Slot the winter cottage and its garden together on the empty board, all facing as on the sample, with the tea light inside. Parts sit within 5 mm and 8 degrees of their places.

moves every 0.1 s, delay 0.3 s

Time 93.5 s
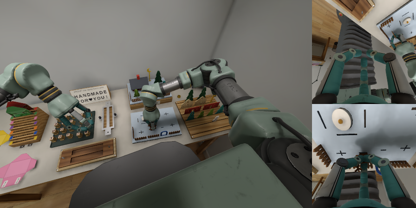C552 R496657328505599484593489465000t500493645i506502645m492505646e557571340 L431607304548583472513525596014t500515647i513493646m487493647e369565259 E480552

R500501504
R500501504501500500500
hold
R501500500503500501500
R502500497505500501500
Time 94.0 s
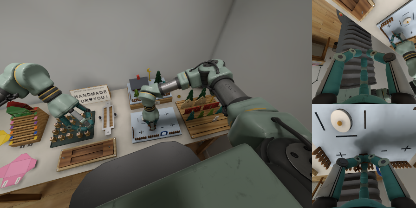C552 R495658329506598483593488464000t500493645i506501645m493505646e556571340 L431607304548583472513525596014t500515647i513493646m487493647e369565259 E480552

R502500494507500502500
R503501493508500501500
R503501492509500502500
R502501493508500502500
R502502494506500502500i474487479
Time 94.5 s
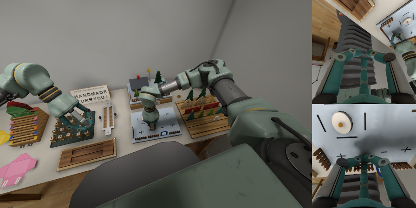C552 R495658329506599487593490464000t500493645i506501645m492505646e557571340 L431607304548583472513525596014t500515647i513493646m487493647e369565259 E480552

R501502496
hold
hold
hold
R501499499t500517489i477489483m524486482
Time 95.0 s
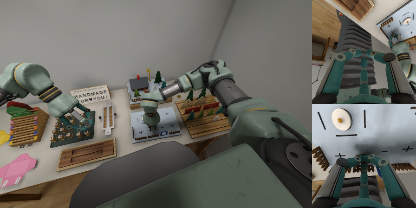C552 R496659327503600497593496463000t500493645i506501645m492505646e557572340 L431607304548583472513525596014t500515647i513493647m487493647e369565259 E480552

R501500499t500507496i490495494m511494494
Rt500499500i501500500m499500500
Rt500498500i502501500m499501500
Rt500497500i502502500m498501500
R501499499t500497500i503502500m498501500
R501492499t500490500i509506500m492504499
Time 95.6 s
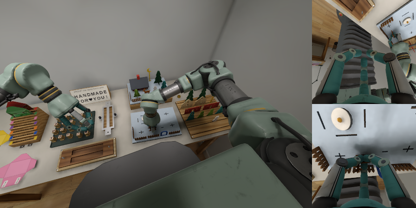C552 R496660327503600497593496463001t500492646i507502645m491505647e557572340 L431607304548583472513525596014t500515647i513493646m487493647e369565259 E480552

R501483499i509507501
R503469500t500493501m494503500
R507459500
R519453502500499500500
R533452504e535463500
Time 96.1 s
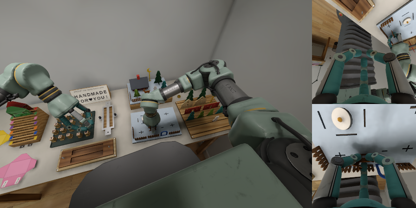C552 R496658327503600497593496463018t500482646i514507645m485509646e558571340 L431607304548583472513525596014t500515647i513493646m487493647e369565259 E480552

R550457508500498500500e551464494
R562462510e563467487
R570470511499498500500e571472480
R574476511499498500500
R576482512499498500500
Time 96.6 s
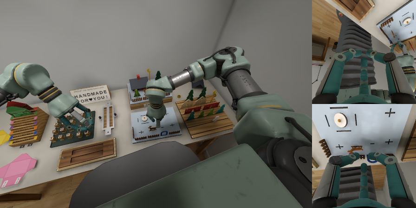C552 R505641329503600497593496464025t500479647i518510646m482510646e569558340 L432607304548583472513525596014t500515647i513493646m487493647e369565259 E480552

R577486512499497500500
R577490512
R578494512499497500500
R578498512
R578501512500498500500
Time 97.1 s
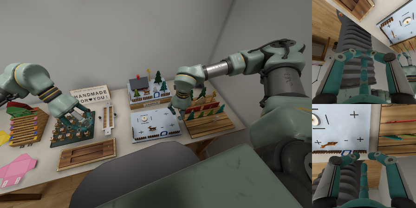C552 R534631334502600496594496466025t500479647i518510646m482510646e599549328 L431607304548583472513525596014t500515647i513493646m487493647e369565259 E480552

R577505512500498500500
R576509512500497500500
R574515511
R569520510500498500500
R557526508500498500500
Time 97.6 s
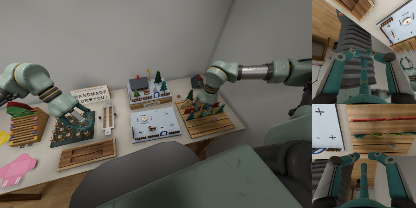C552 R566631339502600495595497469025t500479647i518510646m482510646e622549307 L431607304548583472513525596014t500515647i513493646m487493647e369565259 E480552

R542529506
R524528503
R511524501
R502515500
hold
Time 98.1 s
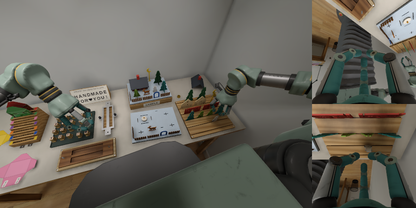C552 R592640343501600495596498472025t500479647i518510646m482510646e630553294 L431607304548583472513525596014t500515647i513493646m487493647e368565259 E480552

R499500499500500500500
hold
hold
hold
hold
hold
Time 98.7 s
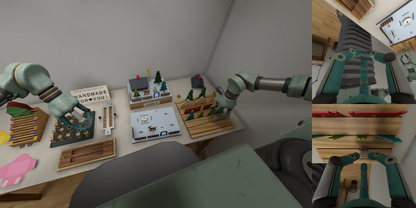C552 R595646344501600495596498472025t500479647i518510646m482510646e629554295 L431607304548583472513525596014t500515647i513493646m487493647e369565259 E480552

R498498498
hold
R498498498
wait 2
R500505496504500501500
R501511494507500501500t500504500i497499500m503498500
R501519493507500501500t500505500i496498500m504498500
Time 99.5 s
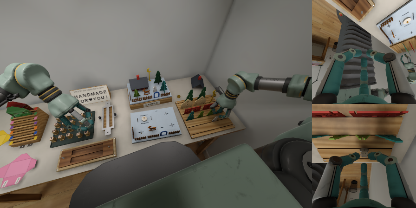C552 R595646344501600495596498473025t500479647i518510646m482510646e629554295 L431607304548583472513525596014t500515647i513493646m487493647e369565259 E480552

R501522495504500501500t500505500m504498500
R500521497t500505500i496498500m504498500
R499518499t500505500i496498500m504498500
R499511499t500505500i496498500m504497500
Rt500505500i496498500m504497500
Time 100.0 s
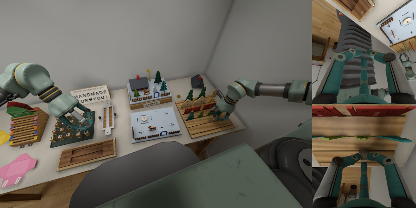C552 R595653343500600501596500472016t500484647i514508646m486508647e630555294 L431607304548583472513525596014t500515647i513493646m487493647e368565259 E480552

Rt500505500i496498500m505497500
R500498498t500501500i496498500m501500500
Ri496498500
R500497499i495497500
R500490499t500505497i495497497m507496496
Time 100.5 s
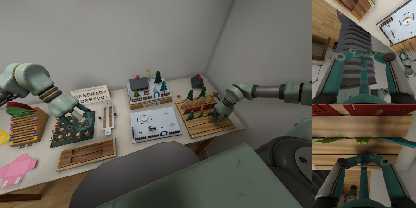C552 R595657343500600501596501473005t500491647i510506647m490506647e629556296 L431607304548583472513525596014t500515647i513493646m487493647e369565259 E480552

R498482499t500514493i485492489m518490489
R491474498t500521487i476487480m527484480
R481471497499500500500t500523485i474485477m529483476
R462471495498501499500m528483477
R445474493497501499500t500521486
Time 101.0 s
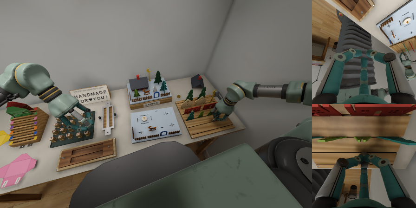C552 R595655342499600501596501473001t500492646i506503646m491505647e630555295 L431607304548583472513525596014t500515647i513493646m487493647e369565259 E480552

R429478493496502499500
R422483492495502499500
R418488491495502499500
R417492490495502499500
R417496489495502499500
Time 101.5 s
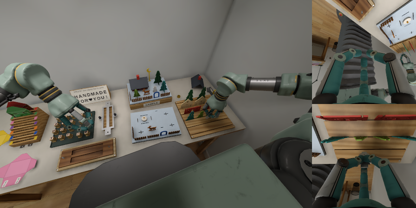C552 R580644341500600499596499472000t500494645i506503645m492505646e627554300 L431607304548583472513525596014t500515647i513493646m487493647e368565259 E480552

R417499490495502499500
R417502489495502499500e430510550
R418505490495502499500e427513544
R422510491496502500500e426514537
R429514491496501500500e432518528
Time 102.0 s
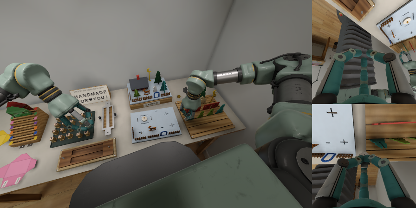C552 R543642337502600490595495469000t500494645i506503645m492505646e607556322 L431607304548583472513525596014t500515647i513493646m487493647e369565259 E480552

R444518493497501500500
R461521494
R479521497
R492519498
R499512499
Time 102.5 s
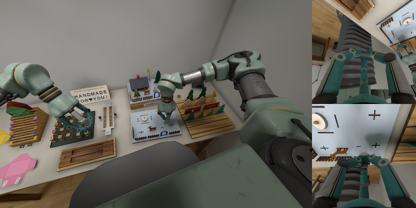C553 R514647334503599484594491467000t500494645i506503645m492505646e579561337 L431607304548583472513525596014t500515647i513493646m487493647e369565259 E480552

hold
hold
hold
hold
hold
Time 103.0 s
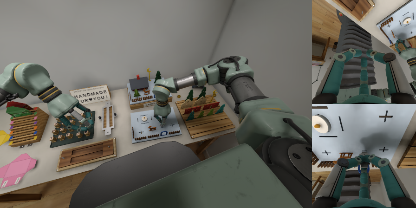C552 R510653334503599484594492467000t500494645i506503645m492505646e573567338 L431607304548583472513525596014t500515647i513493646m487493647e369565259 E480552

hold
R502499499
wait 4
R501500499499501500500
R501503499497502500500
R501505500496502500500
R500505500
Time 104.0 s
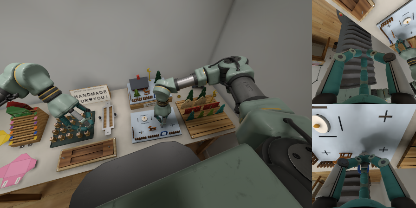C552 R510653334503599484594492467000t500494645i506503645m492505646e573567338 L431607304548583472513525596014t500515647i513493646m487493647e369565259 E480552

R500504500
R500502501
R500501503
R499500505
R499500506
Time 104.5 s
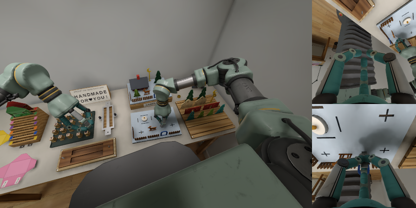C552 R510655334503598480593491465000t500494645i506503645m492505646e573568338 L431607304548583472513525596014t500515647i513493646m487493647e369565259 E480552

hold
R500499501502500500500
R501499497504500500500
R502499494506500501500
R503499492507500501500
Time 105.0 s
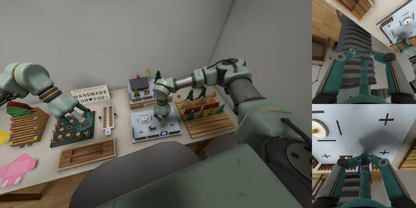C552 R510656336503598480593490465000t500494646i506503645m492505646e572569338 L431607304548583472513525596014t500515647i513493646m487493647e369565259 E480552

R502499491507500501500m527484478
R502499491508500501500
R501500492506500502500
R501502494505500501500
R501502496
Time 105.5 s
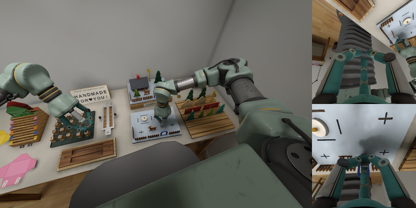C552 R510656334502599487593493465000t500494646i506502645m492505646e573569337 L431607304548583472513525596014t500515647i513493646m487493647e369565259 E480552

hold
hold
R501499498
hold
hold
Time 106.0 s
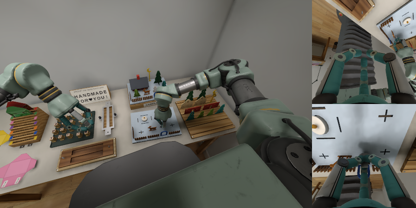C552 R511657333501600494593497465000t500494645i506502645m492505646e574569337 L431607304548583472513525596014t500515647i513493646m487493647e369565259 E480552

hold
R501500499t500518488i478488482m524485482
Rt500508496i490495494m511493494
Rt500499500i501500500m499500500
Rt500498500i501501500m499501500
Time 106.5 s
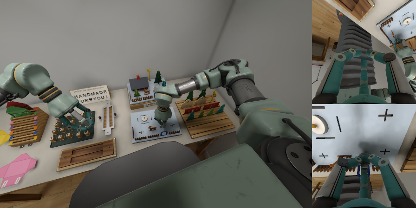C552 R511657332501600494593497465000t500494645i506502645m492505646e574569337 L431607304548583472513525596014t500515647i513493646m487493647e369565259 E480552

Rt500497500i502501500m498501500
R500498499t500497499i503502499m498502499
R500491499t500490500i509506500m492505499
R501481499t500490501i510506501m492505500
R505467502i507505501m495502500
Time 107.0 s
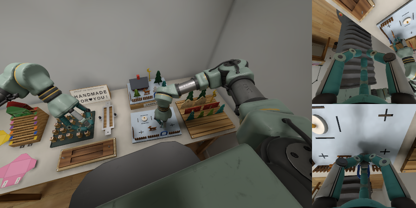C552 R511657332501600494593497465004t500491646i508503646m489507647e574569337 L431607304548583472513525596014t500515647i513493646m487493647e369565259 E480552

R511457506500499500500
R523452512499499500500
R534453519499498500500t500499500
R546460525499498500500
R554467530499497500500
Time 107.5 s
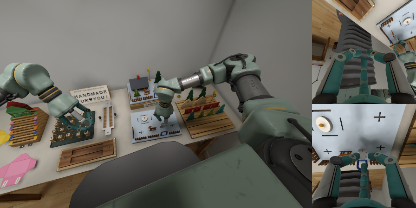C552 R513647334501600494594497465024t500480647i517510646m482510646e577564337 L431607304548583472513525596014t500515647i513493646m487493647e369565259 E480552

R560477533498497500500
R563485535
R564496536498497499500
R564504536
R560514533499497499500
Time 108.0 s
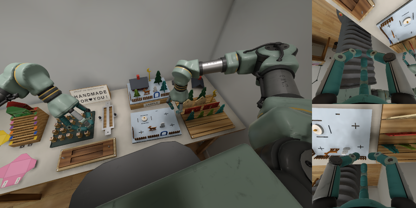C552 R532633345501600492595497468025t500479647i517510646m482510646e594552331 L431607304548583472513525596014t500515647i513493646m487493647e369565259 E480552

R553522530
R541530522500498499500e504510497
R528533515500498499500
R515530508
R506523503
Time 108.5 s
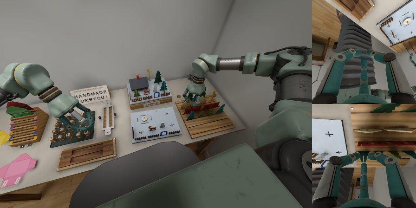C552 R557637359502599490596495471025t500479647i517510646m482510646e606552323 L431607304548583472513525596014t500515647i513493646m487493647e369565259 E480552

R502514500
hold
hold
hold
hold
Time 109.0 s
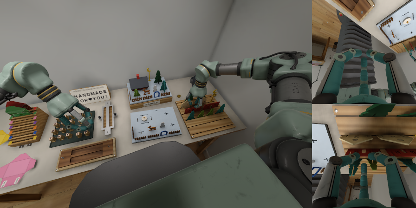C553 R563647362503599489596495473025t500479647i517510646m482510646e605555323 L431606304548583472513525596014t500515647i513493646m487493647e369564259 E480552

hold
hold
R498499498
hold
hold
R499498499
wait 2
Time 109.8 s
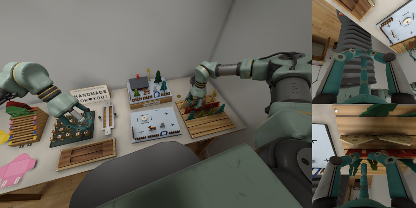C552 R562647362503599490596495473025t500479647i517510646m482510646e605556323 L431606304548583472513525596014t500515647i513493647m487493647e369564259 E480552

R500503498
R500508497501500500500t500504500i497498500m503498500
R501515496t500505500i496498500m504498500
R501517496t500505500
R501516497t500505500i496498500m504498500
R500512498t500505500i496498500m504498500
Rt500505500i496498500m504498500
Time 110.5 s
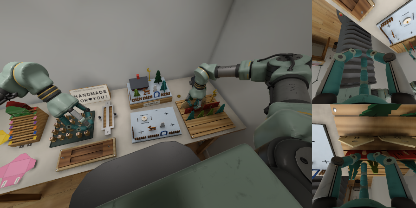C552 R562651362503599490596495473018t500483647i515508646m485509646e605557324 L431606304548583472513525596014t500515647i513493646m487493647e369564259 E480552

Rt500505500i496498500m504498500
Rt500505500i496498500m504498500
R500499498t500505500i496497500m499500500
Rt500505500i496497500m499500500
R500498499i495497500
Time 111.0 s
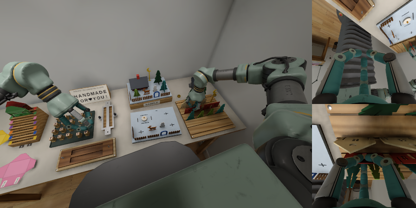C552 R562655361503599490596495473006t500491647i510506647m489506647e604560324 L431606304548583472513525596014t500515647i513493646m487493647e369564259 E480552

R500491499t500509495i490494494m512493494
R499482499t500517489i480488484m523487485
R495467497t500523483i473484475m530483477
R489456496
R476449493499501500500t500522485m528483478
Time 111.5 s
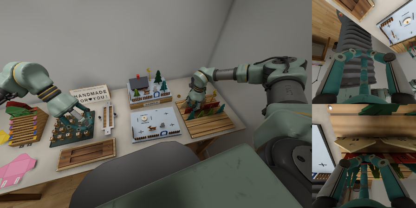C553 R562654361503599490596495473001t500494647i506504647m490506647e604559324 L431606304548583472513525596014t500515647i513493647m487493647e369564259 E480552

R463449490i474484477
R448454486498502500500
R438461483
R431471481498502499500
R428479481
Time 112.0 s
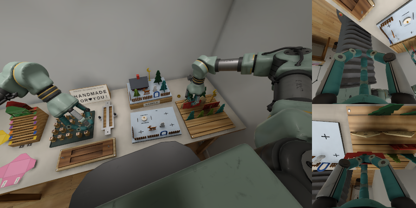C552 R554637359502599490596495472000t500495646i505504646m491506646e605552324 L431606304548583472513525596014t500515647i513493646m487493647e368564259 E480552

R426487480498502499500e443496528
R425494480e440500526
R425501480498502500500e437504523
R426507480e435511520
R428516480498502500500
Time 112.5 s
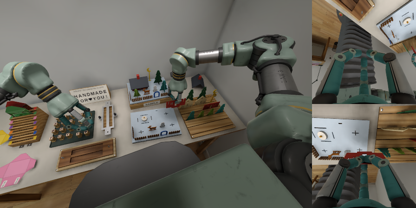C553 R526627352503599487595493470000t500495646i505504646m491506646e589548333 L431606304548583472513525596014t500515647i513493646m487493647e369564259 E480552

R431523481
R437531483
R447539485499501501500
R463544489
R478544493
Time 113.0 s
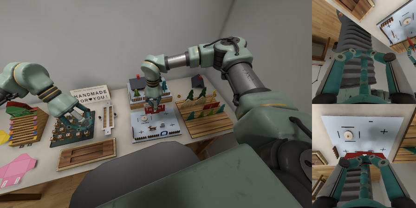C553 R496632345504599485594492468000t500495646i505504646m491506646e563552341 L431606304548583472513525596014t500515647i513493646m487493647e369564259 E480552

R491535497
R497525498
R501513499
hold
R501500499500501500500
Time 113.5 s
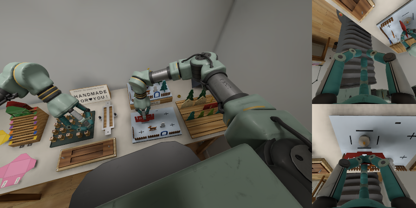C553 R483649342503599484594492467000t500495646i505504646m491506646e547565341 L432606304548583472513525596014t500515647i513493646m487493647e369564259 E480552

hold
hold
hold
hold
hold
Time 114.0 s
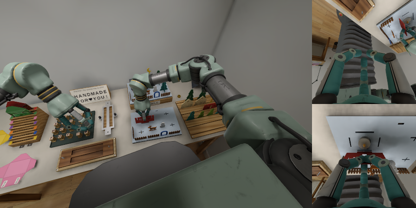C552 R483652342503599484594492467000t500495646i505504646m491506646e546567341 L431606304548583472513525596014t500515647i513493646m487493647e369564259 E480552

R502499500
R503499500
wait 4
R500500499
R500502499
R500504499
R500504498
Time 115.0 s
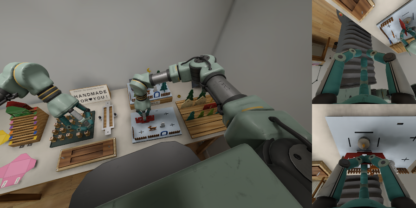C552 R483652342503599484594492467000t500495646i505504646m491506646e546567341 L431606304548583472513525596014t500515647i513493646m487493647e369564259 E480552

R500504499
R500502501
R500501504
R500500506
R500500506501500501500
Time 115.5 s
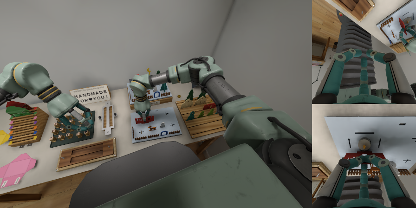C552 R483654342503599484594492467000t500495646i505504646m491506646e546568340 L432606304548583472513525596014t500515647i513493646m487493647e369564259 E480552

hold
R501499501503500501500
R502499497504500501500
R503499494506500501500
R503499492506500501500
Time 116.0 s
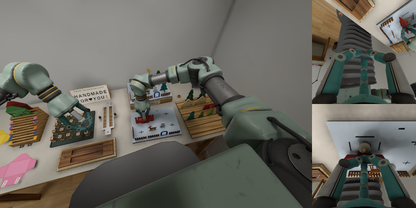C552 R482654344502599484594492467000t500495646i505504646m491506646e545569340 L431606304548583472513525596014t500515647i513493646m487493647e369564259 E480552

R503499491507500501500
R502499491507500501500
R502500491507500501500
R502501493505500501500
R502502495503500501500
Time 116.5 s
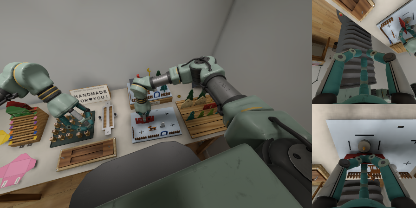C552 R483654342501600492594496466000t500495646i505504646m491505646e547568341 L431606304548583472513525596014t500515647i513493646m487493647e369564259 E480552

hold
hold
hold
hold
R501499499t500512493i486491490m515491490
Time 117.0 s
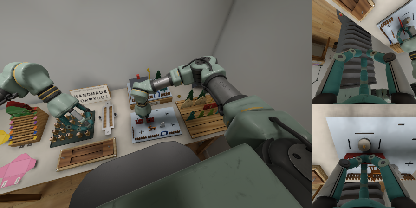C552 R483655340500600498594499466000t500495646i505504646m491505646e548569341 L431606304548583472513525596014t500515647i513493646m487493647e369564259 E480552

R501500499t500499500i499500500m501500500
Rt500499500i501501500m499501500
Rt500498500i502501500m498501500
Rt500497499i503502499m498501499
R501498499t500491500i506504500m494503500
R501490499t500486500i509505500m489506500
R504481500t500490500m493504500
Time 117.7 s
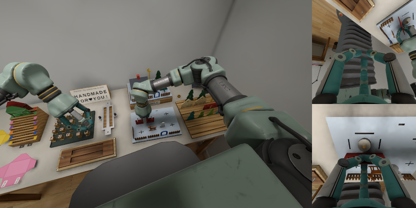C552 R483656340500600498594499466004t500493647i507505647m489507647e548569341 L431606304548583472513525596014t500515647i513493646m487493647e369564259 E480552

R512472503t500495500i505503500m498501500
R525468506i503501500
R543468510499499500500m502499500
R559470515
R571475518498498500500
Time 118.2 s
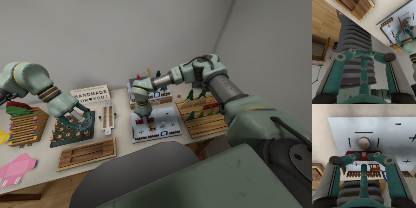C552 R484651340500600498594499466025t500480646i516510646m480512646e550566341 L432606304548583472513525596014t500515647i513493646m487493647e369564259 E480552

R577480520
R579485521499498499500
R579488521499499499500
R579491520498499499500
R579493520498499499500
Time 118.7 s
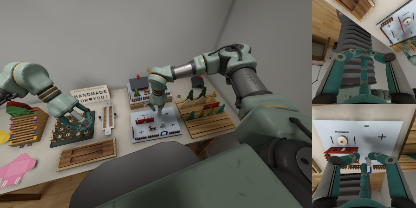C552 R504641345500600497594499467025t500479647i518510646m482511646e572556339 L431606304548583472513525596014t500515647i513493646m487493647e369564259 E480552

R579495520498498499500
R579497521
R579498521499498499500
R579501520
R579503520499498499500e527499478
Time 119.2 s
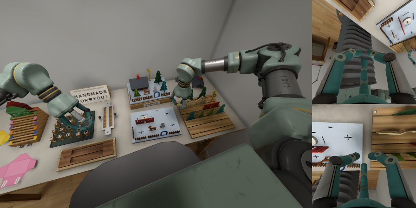C552 R539637355501600494595497469025t500479647i518510646m482510646e598552329 L431606304548583472513525596014t500515647i513493646m487493647e369564259 E480552

R578505520e521500482
R575508520499498499500e514501487
R570511518
R559515514499499499500
R545517511
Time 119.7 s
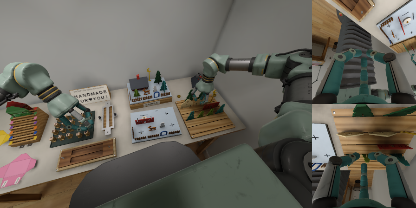C552 R572638364501600492596497471025t500479647i518510646m482510646e612551318 L431606304548583472513525596014t500515647i513493646m487493647e369565259 E480552

R526518506
R512517502
R503511500
R500505499
hold
